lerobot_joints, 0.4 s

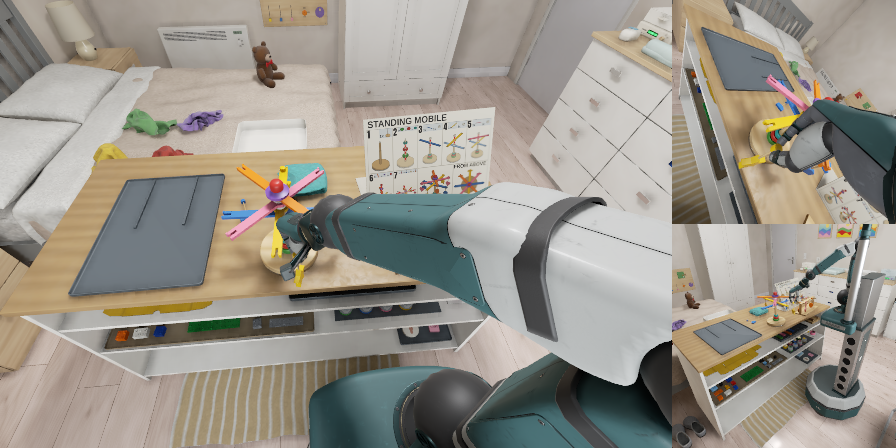R joints -32 -13 141 13 0, 378 213 1006, 3 1 -100, 85 53 3, 3, tips 16 35 124, 15 61 126, 7 44 68. Torso joints 577. Base. Head -5 50. Camera 17 166 1525, 64 -6 -77, -10 -100 0
{"j1.pos": -31.6, "j2.pos": -12.9, "j3.pos": 141.0, "j4.pos": 13.2, "j5.pos": -0.2, "grip.pos": 3, "thumb_x.pos": 15.5, "thumb_y.pos": 34.7, "thumb_z.pos": 124.2, "index_x.pos": 15.4, "index_y.pos": 61.3, "index_z.pos": 125.6, "middle_x.pos": 6.6, "middle_y.pos": 43.5, "middle_z.pos": 67.8, "t1.pos": 577.1, "forward.pos": 0.0, "left.pos": 0.0, "turn_left.pos": 0.0, "pan.pos": -5.5, "tilt.pos": 50.0}

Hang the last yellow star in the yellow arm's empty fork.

{"j1.pos": -32.2, "j2.pos": -12.8, "j3.pos": 141.6, "j4.pos": 12.5, "j5.pos": 0.2, "grip.pos": 0, "thumb_x.pos": 15.6, "thumb_y.pos": 38.9, "thumb_z.pos": 123.1, "index_x.pos": 16.4, "index_y.pos": 56.9, "index_z.pos": 124.5, "middle_x.pos": 6.6, "middle_y.pos": 43.5, "middle_z.pos": 67.7, "t1.pos": 577.1, "forward.pos": 0.2, "left.pos": 0.0, "turn_left.pos": 0.0, "pan.pos": -5.6, "tilt.pos": 50.0}
